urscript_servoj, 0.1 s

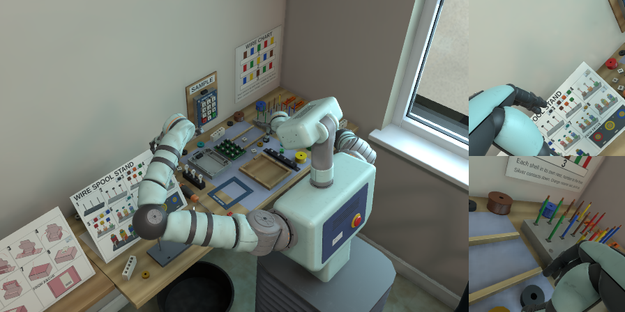R joints 39 52 -30 74 45 -75 112, 612 -445 31, 27 15 -95, 50 -87 0, 28, tips 13 11 105, 13 67 106, 5 37 62. L joints 103 80 -62 115 118 -104 93, 485 217 407, 0 0 -100, -100 0 0, 81, tips 13 10 103, 18 -89 104, 3 -90 105. Torso joints 242. Base. Camera -461 890 1441, 51 -54 -67, -72 -69 0
servoj([0.6748, 0.9037, -0.5167, 1.2918, 0.7855, -1.3168, 1.9579]) # right
rq_move(166) # right
set_thumb([0.013, 0.011, 0.105]) # right
set_index([0.013, 0.067, 0.106]) # right
set_middle([0.005, 0.037, 0.062]) # right
servoj([1.8032, 1.3959, -1.0734, 2.0024, 2.0510, -1.8128, 1.6174]) # left
rq_move(0) # left
set_thumb([0.013, 0.010, 0.103]) # left
set_index([0.018, -0.089, 0.104]) # left
set_middle([0.003, -0.090, 0.105]) # left
set_torso([0.242])
set_base([0.000, 0.000, 0.0000])

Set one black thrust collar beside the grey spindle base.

servoj([0.6719, 0.8978, -0.5200, 1.2812, 0.7753, -1.3026, 1.9553]) # right
rq_move(173) # right
set_thumb([0.013, 0.013, 0.105]) # right
set_index([0.013, 0.065, 0.106]) # right
set_base([0.000, 0.000, -0.0001])
